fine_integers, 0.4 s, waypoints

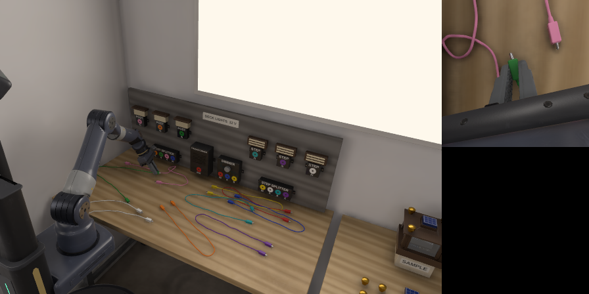R 624 43 29, 15 -45 -88, -96 -30 -1, 12. Base. Camera -563 -925 1037, 78 38 -49, 46 -89 4
62435,4293,2879,22539,-16667,5717,1188,0,0,0

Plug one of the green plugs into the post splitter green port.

63517,5030,7631,27022,-10412,6775,38,-7,-35,0
